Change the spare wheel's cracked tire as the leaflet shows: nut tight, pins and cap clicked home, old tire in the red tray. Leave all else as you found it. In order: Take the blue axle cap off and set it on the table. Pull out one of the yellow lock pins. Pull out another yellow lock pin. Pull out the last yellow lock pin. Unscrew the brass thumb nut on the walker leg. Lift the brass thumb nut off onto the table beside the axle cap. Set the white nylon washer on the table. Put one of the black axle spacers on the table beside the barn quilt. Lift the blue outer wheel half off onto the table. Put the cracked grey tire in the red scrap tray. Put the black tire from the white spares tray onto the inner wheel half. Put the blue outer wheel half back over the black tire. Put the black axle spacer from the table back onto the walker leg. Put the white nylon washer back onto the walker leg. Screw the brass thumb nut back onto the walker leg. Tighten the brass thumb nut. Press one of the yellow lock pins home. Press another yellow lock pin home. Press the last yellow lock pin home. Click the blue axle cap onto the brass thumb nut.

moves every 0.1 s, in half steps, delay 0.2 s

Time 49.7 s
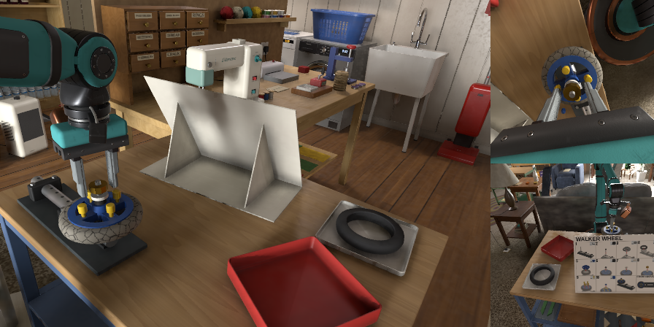C527 R438590390500600500415500448045

R499498498500638500500
R498498498500638500500
R498498498500638498500
R497498499499638498500
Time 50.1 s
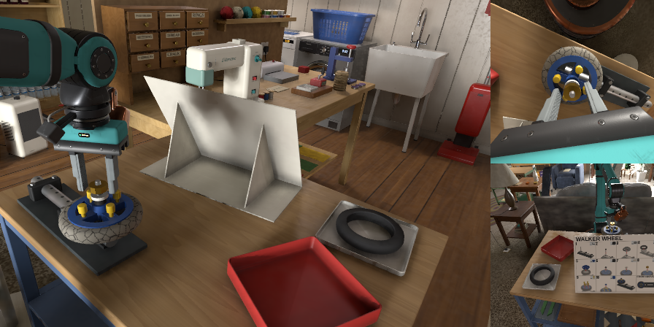C527 R438590390500600500403500525045

R499498498501636497500
R499498499501636499500
R498498499501636498500
R498498499500638500500
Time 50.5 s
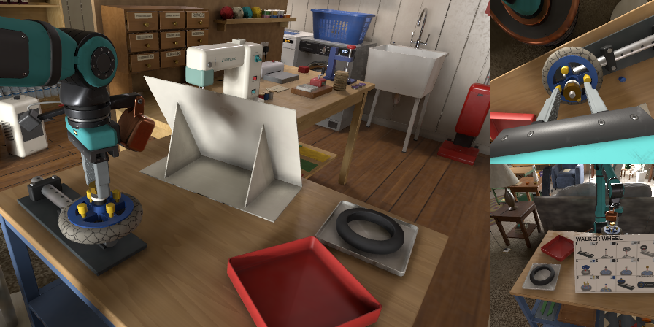C527 R438590390500600500451500587045

R498498500500638500500
R500498500500638500500
R500498498500638498500
R499498498499638498500
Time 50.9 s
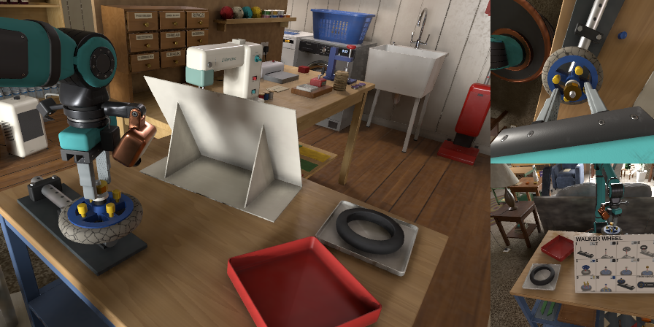C527 R438590390500600500529500596045

R499498498499638498500
R499498499500636500500
R498498499500636500500
R498498499500616500500
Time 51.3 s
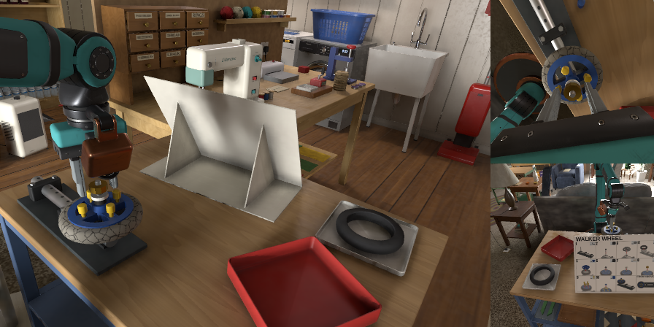C527 R438590390501600500589500545045

R498498500500576500500
hold
hold
hold
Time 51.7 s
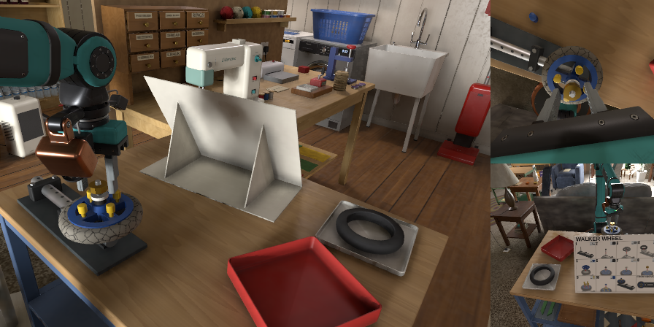C527 R438590390500600500599500486045

hold
R500498498500454500460
R500498498500410500460
R498498498500376500460
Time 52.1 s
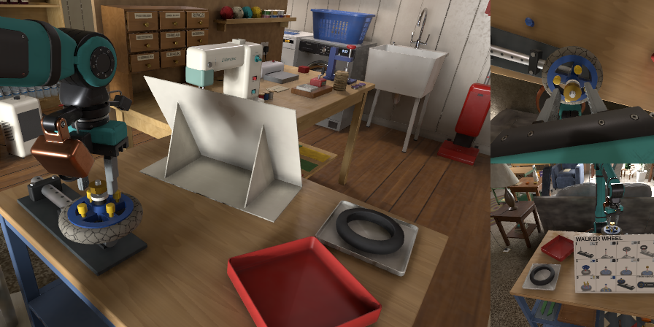C527 R438590390500600500599500485045

R498498498500366500490
R499498498500364500490
R498498499499362502490
R498498499499362502500
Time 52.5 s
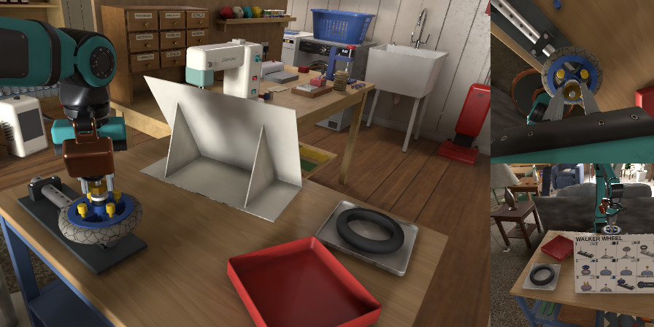C527 R438590390500600500586500551031

R499498499499362501500
R497498499498362501500
R497498499499362503500
R498498498498362502500
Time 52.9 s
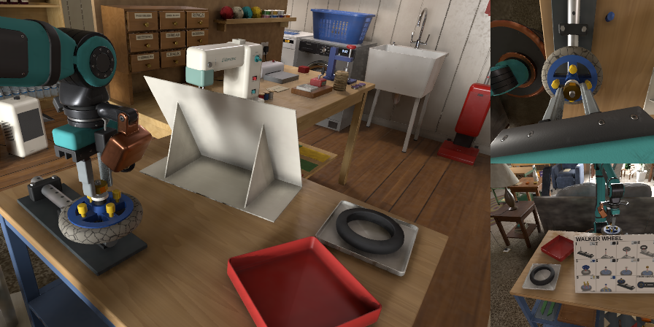C527 R438590390501600500522500597031

R498498498500364502500
R499498498500364500500
R498498499500362500500
R498498499499362502500
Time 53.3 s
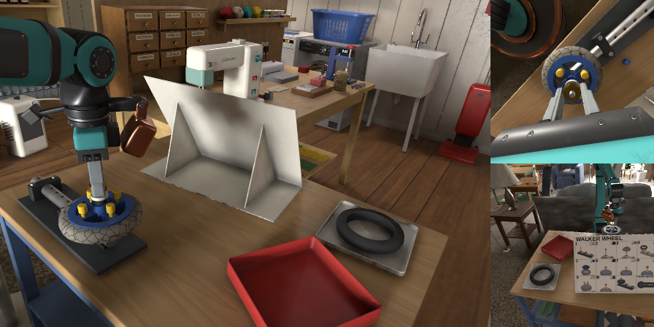C527 R438590390500600500445500584031

R499498498498362501500
R499498498498362501500
R498498499500362500500
R498498498500362500500
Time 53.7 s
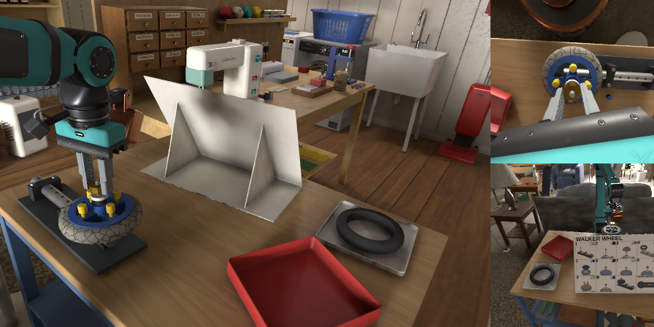C527 R438590390500600500402500519031

R498498498500364502500
R499498497499364502500
R498498499499362502500
R498498499499362502500
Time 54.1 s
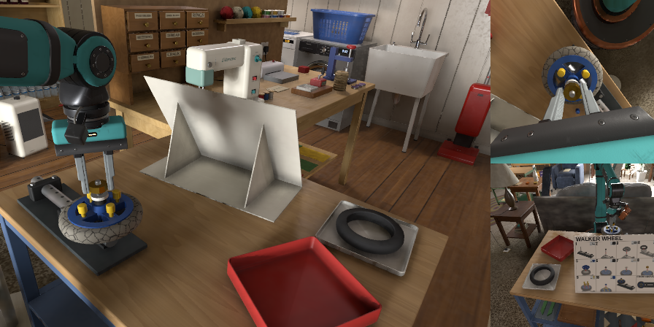C527 R438590390500600500418500442031

R499498498498362501500
R499498498498362501500
R498498499498362500500
R498498498498362500500
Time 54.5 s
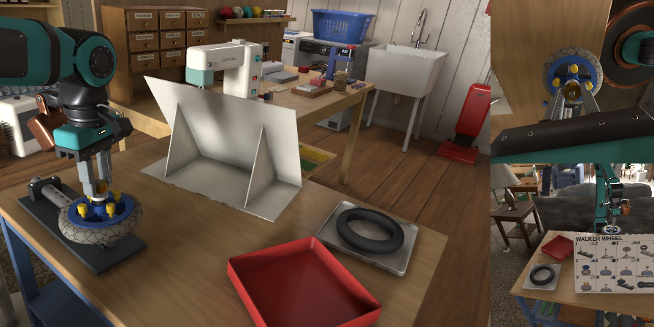C527 R438590390500600500485501401031

R498498498498364500500
R499498497498384499500
R498498499497426501500
R499498499497464500500
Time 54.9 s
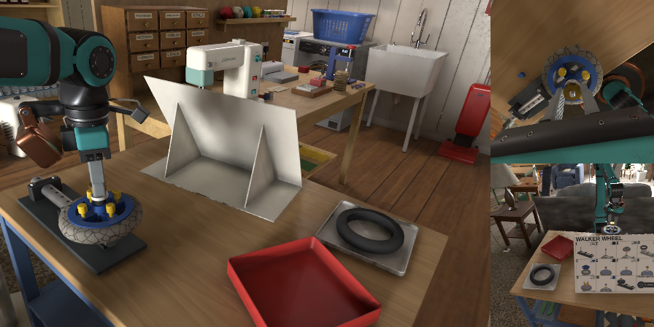C527 R438590390500600501553500415031

hold
hold
hold
R499498498499546498514
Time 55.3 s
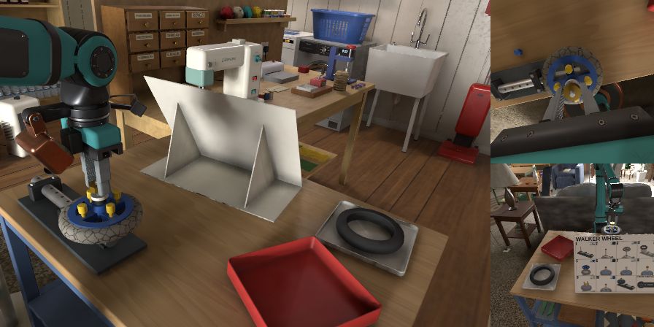C527 R438590390500600500578500437031

R499498498499592498500
R499498499499628499500
R498498499501638498500
R499498497501640498500
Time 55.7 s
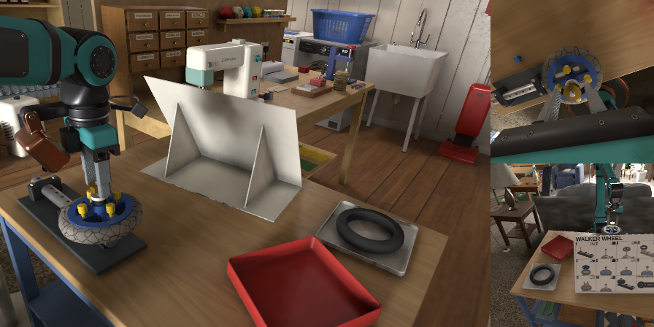C527 R438590390500600500563500422045

R499498498501640498500
R498498498500640500500
R498498498502640500500
R499498498502640499500
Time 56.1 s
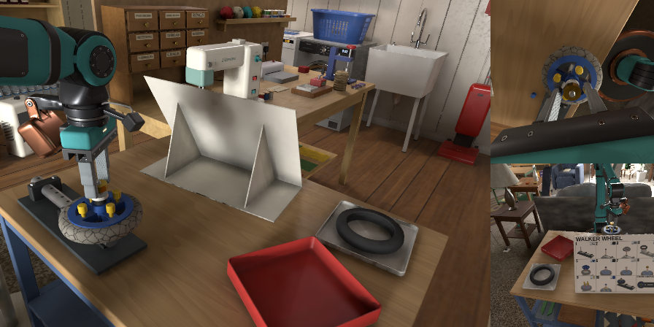C527 R438590390500600499477500403045

R499498498502640499500
R499498499501642499500
R498498499501642498500
R498498499500640500500
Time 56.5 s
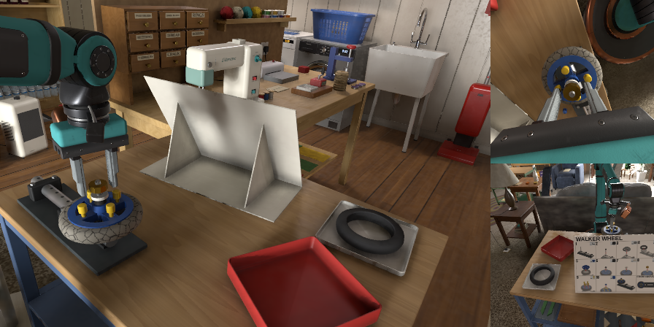C527 R438590390500600500413500451045

R498498500500640500500
R498498498500640500500
R498498498500640498500
R499498498499640498500
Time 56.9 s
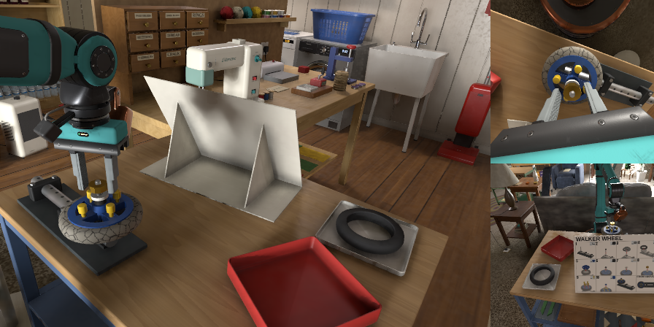C527 R438590390500600500405500531045

R499498498500640497500
R499498499501642499500
R498498499501634498500
R498498499500596500500
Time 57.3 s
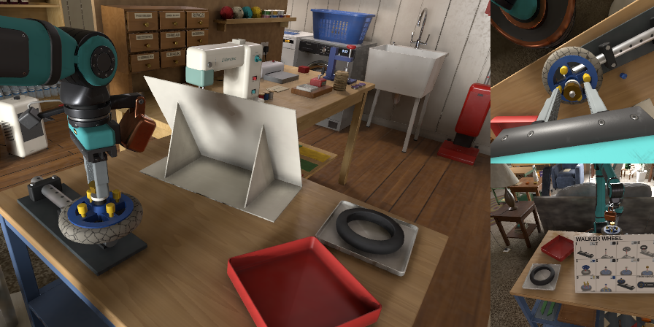C527 R438590390500600500458500591045

hold
hold
hold
hold
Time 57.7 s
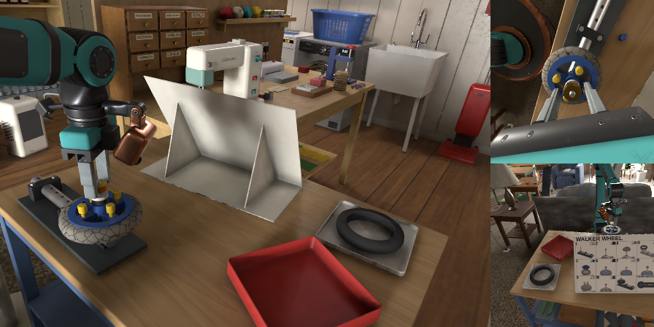C527 R438590390500600500508500600045

hold
R500498498500454500460
R500498498500408500460
R498498498500374500468
R498498498500362500500
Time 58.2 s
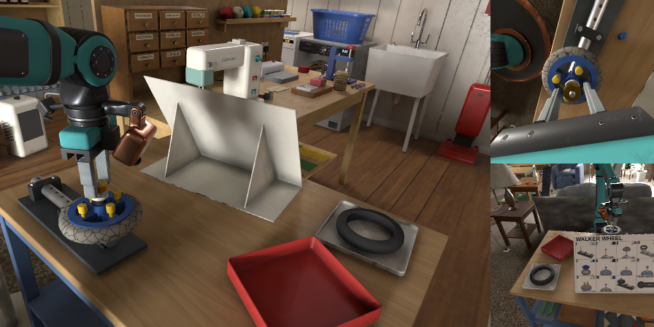C527 R438590390500600500497500600031

R499498497500360500500
R498498499500360500500
R499498499499360501500
R499498498498360501500
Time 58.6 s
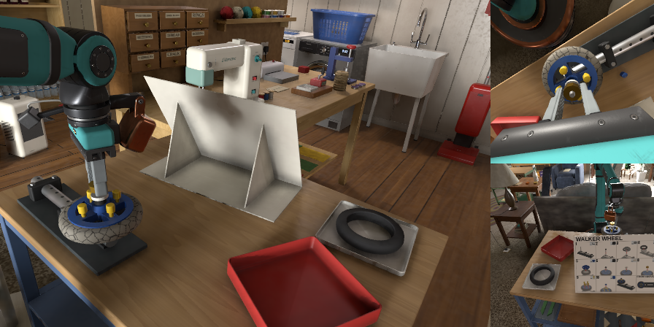C527 R438590390500600500426500568031

R499498498498360501500
R498498499500358502500
R498498498500358502500
R498498500500358502500
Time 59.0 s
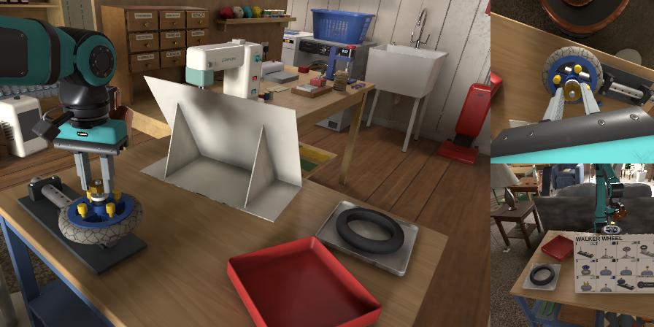C527 R438590390501600500400501503031

R498498499499360502500
R498498499499360502500
R499498499499360501500
R499498498498360501500
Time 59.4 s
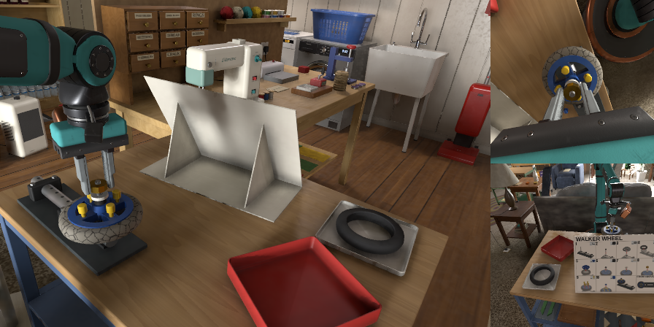C527 R438589390501600500438501421031

R497498499498360501500
R498498498500360500500
R498494498500358500500
R499492498500366500500
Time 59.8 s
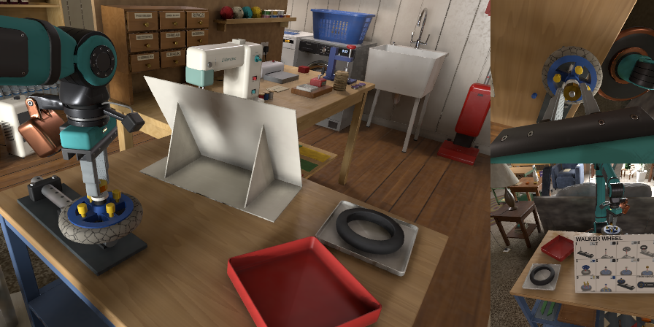C527 R438589390500600500516500401031

R498492499500404500500
hold
hold
hold
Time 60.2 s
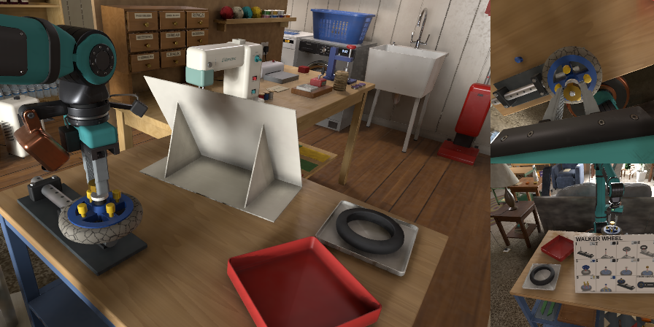C527 R438589390500600500575500434031

hold
hold
R499488498
R499476498
R499460498
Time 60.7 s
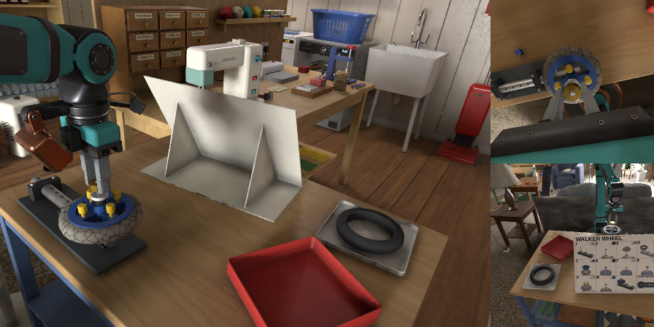C527 R438589390500600500577500437031

R498452501500506500500
R501454520500538500500
R502466540500576500500
R505488558500608500500
